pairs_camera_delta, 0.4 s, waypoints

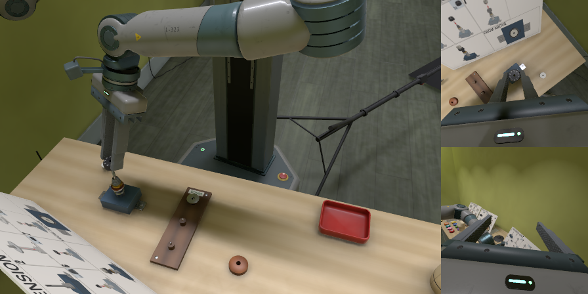R -356 -425 571, 33 69 -64, -94 24 -22, 128. L -226 24 760, -23 84 49, -65 -51 57, 32. Camera 1463, -2 -73 -69

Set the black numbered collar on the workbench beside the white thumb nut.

R: position x=+0 y=+0 z=+0 | L: position x=+0 y=-29 z=+66 rotation rx=+0.0 ry=+2.7 rz=+2.6 grip=-10
